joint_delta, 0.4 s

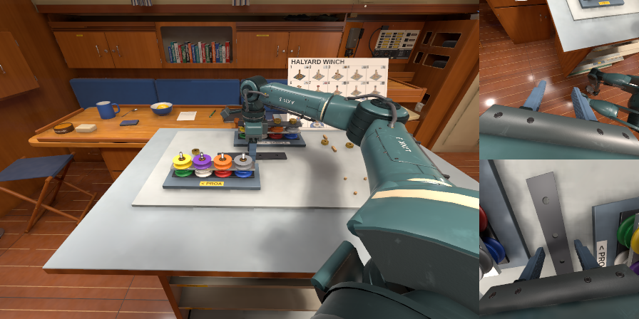R joints 95 64 -91 77 -89 94 -38, 502 -448 23, 0 0 -100, 78 -63 0, 58. L joints 128 77 -106 108 -55 78 -35, 419 279 172, 22 -54 -81, -93 -37 0, 50. Torso joints 251. Base. Head -40 33. Camera 97 -57 369, 64 -54 -55, -64 -77 0

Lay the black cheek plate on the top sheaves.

R499501500501500499500460 B500500500
